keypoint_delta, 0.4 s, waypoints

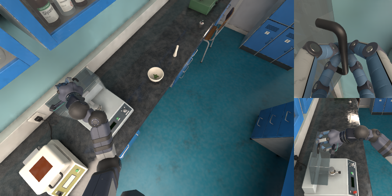R -410 532 280, -62 43 65, 30 -64 71, 8, tips 0 -12 146, 11 0 145, 2 12 146, -11 0 145. Base. Camera 1774, 0 93 36, 100 0 0

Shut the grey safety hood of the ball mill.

R564540455494492500500483507t500497501i504500501m498503500r496500501 B500500500
